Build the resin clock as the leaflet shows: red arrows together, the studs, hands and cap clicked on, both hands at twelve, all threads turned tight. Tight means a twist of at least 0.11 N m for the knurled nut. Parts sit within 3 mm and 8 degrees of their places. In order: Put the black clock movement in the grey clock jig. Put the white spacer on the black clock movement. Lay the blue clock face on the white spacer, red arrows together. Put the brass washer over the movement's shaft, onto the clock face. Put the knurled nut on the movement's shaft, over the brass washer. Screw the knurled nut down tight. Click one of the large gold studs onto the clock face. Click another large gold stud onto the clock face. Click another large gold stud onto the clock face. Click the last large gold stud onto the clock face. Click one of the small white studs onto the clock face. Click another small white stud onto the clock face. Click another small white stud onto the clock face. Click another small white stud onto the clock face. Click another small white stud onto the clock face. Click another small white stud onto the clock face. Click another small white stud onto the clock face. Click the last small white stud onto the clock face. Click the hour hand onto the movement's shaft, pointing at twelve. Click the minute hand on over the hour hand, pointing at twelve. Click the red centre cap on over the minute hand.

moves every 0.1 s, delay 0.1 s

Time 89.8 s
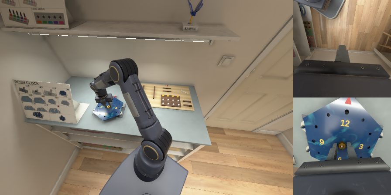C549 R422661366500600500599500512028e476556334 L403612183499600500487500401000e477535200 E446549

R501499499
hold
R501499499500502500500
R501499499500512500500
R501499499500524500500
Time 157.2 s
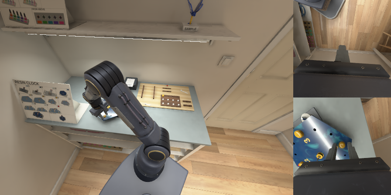C549 R419661345499600501452500412032e467549311 L403612183499600500487500401000e477535200 E446549

R523482511500508500500e517489498
R536488517499512500500e520489501
R546495521499515500500e522491506
R549500523500516499500
R550500524500516499500
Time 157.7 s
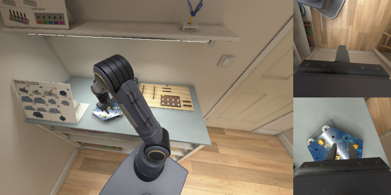C549 R434655352499600500438499422032e476543312 L403612183499600500487500401000e477535200 E446549

R551500525500517500500
R550500524500517500500
R551500524500517500500
R551500524500517500500
R551500524500517499500
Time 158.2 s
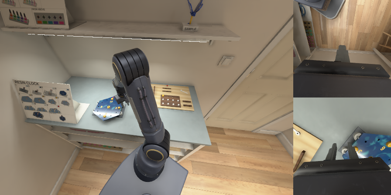C549 R460655365499600500417499445032e488541317 L403612183499600500487500401000e477535200 E446549

R550500524501517499500
R549500523501516500500
R551500524500516500500
R551500524500517500500
R550500525500517499500
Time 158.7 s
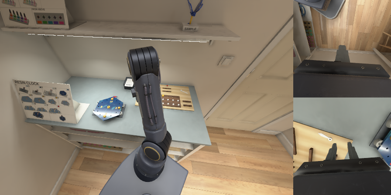C549 R487655378499600500404499473032e496542323 L403612183499600501487500401000e477535200 E446549

R550499524500517499500
R550500523500517500500e504511519
R550500523500516500500
R549500524501516500500
R548500523501516500500
